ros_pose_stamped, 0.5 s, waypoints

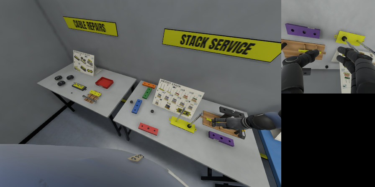R 632 -378 211, 26 19 -95, -18 97 14, 56, tips 0 -40 176, 15 38 178, -15 39 178. Base. Camera 126 24 893, 59 29 -75, 43 -90 -1
pose: {position: {x: 0.6317, y: -0.3780, z: 0.2112}, orientation: {x: -0.081, y: 0.983, z: 0.084, w: 0.140}}
gripper: {position: 0.0558}
thumb: {thumb_x: 0.0000, thumb_y: -0.0396, thumb_z: 0.1764}
index: {index_x: 0.0152, index_y: 0.0385, index_z: 0.1777}
middle: {middle_x: -0.0152, middle_y: 0.0388, middle_z: 0.1778}
base: {forward: 0.0000, left: 0.0000, turn_left: 0.000}

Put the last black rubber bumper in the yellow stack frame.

pose: {position: {x: 0.8326, y: -0.3605, z: 0.2025}, orientation: {x: -0.079, y: 0.990, z: 0.089, w: 0.081}}
index: {index_x: 0.0152, index_y: 0.0386, index_z: 0.1776}
middle: {middle_x: -0.0152, middle_y: 0.0389, middle_z: 0.1778}
